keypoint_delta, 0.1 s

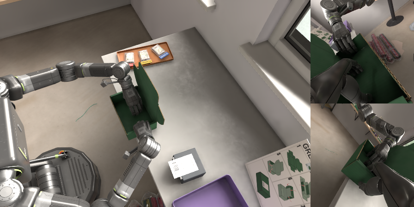R -51 1027 414, 11 97 22, -45 -15 88, 6, tips 16 47 122, 21 67 125, 4 69 123, -12 69 121, -27 70 109. L -115 1040 568, 1 100 0, -46 0 89, 67, tips 15 -3 124, 20 -86 125, 4 -86 124, -12 -87 121, -27 -89 109. Base. Camera 1817, 1 87 50, 100 -1 0

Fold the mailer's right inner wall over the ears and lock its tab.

R498506493534487526539488515t498503498i500492498m500499500r500499500l500498500 L498522502499499495495499502t500495500i501499500m500500501r500500500l500500500 B500500500
